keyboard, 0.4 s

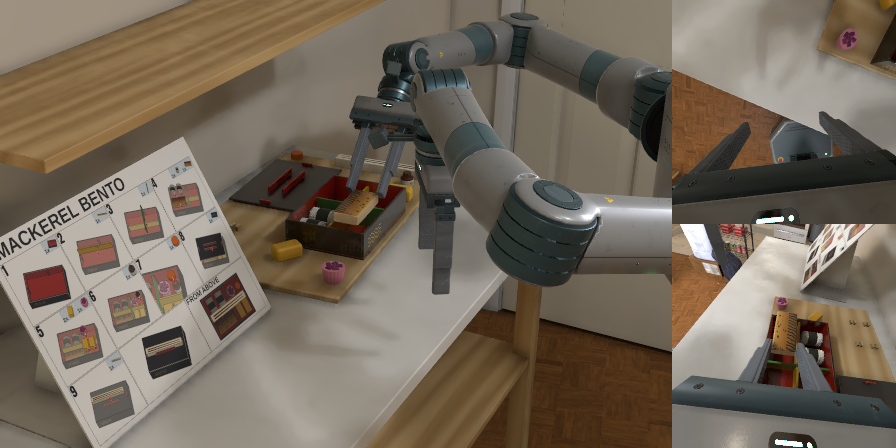R 53 783 1743, -29 66 -69, -92 0 39, 46. L 143 755 1411, 0 100 0, -7 0 100, 128. Base. Camera 880, 0 44 90, 100 0 0

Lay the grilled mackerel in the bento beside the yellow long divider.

R> f2 x4
